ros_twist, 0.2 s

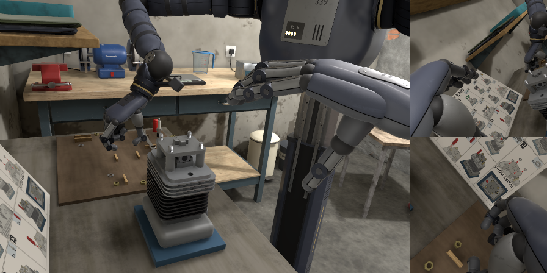R 479 -249 966, 0 0 -100, 99 -12 0, 26, tips 16 18 107, 17 74 108, 6 44 74, -10 40 66, -21 39 60. L 594 196 1166, 3 -65 -76, -3 76 -65, 96, tips 15 12 123, 21 -106 124, 4 -107 125, -13 -107 121, -28 -103 103. Base. Camera 895 335 1286, -72 -58 -36, -65 76 7

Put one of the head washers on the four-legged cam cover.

right_twist: {linear: {x: -0.012, y: -0.111, z: -0.112}, angular: {x: -0.01, y: 0.01, z: 0.15}}
right_gripper: {position: 0.019}
right_thumb: {thumb_x: -0.003, thumb_y: 0.013, thumb_z: -0.001}
right_index: {index_x: -0.002, index_y: -0.016, index_z: 0.000}
right_middle: {middle_x: 0.000, middle_y: 0.000, middle_z: 0.000}
right_ring: {ring_x: 0.000, ring_y: 0.000, ring_z: 0.000}
right_little: {little_x: 0.000, little_y: 0.000, little_z: 0.000}
left_twist: {linear: {x: 0.000, y: 0.000, z: 0.000}, angular: {x: 0.00, y: 0.00, z: 0.00}}
left_gripper: {position: 0.096}
left_thumb: {thumb_x: 0.000, thumb_y: 0.000, thumb_z: 0.000}
left_index: {index_x: 0.000, index_y: 0.000, index_z: 0.000}
left_middle: {middle_x: 0.000, middle_y: 0.000, middle_z: 0.000}
left_ring: {ring_x: 0.000, ring_y: 0.000, ring_z: 0.000}
left_little: {little_x: 0.000, little_y: 0.000, little_z: 0.000}
cmd_vel: {linear: {x: 0.000, y: 0.000}, angular: {z: 0.00}}
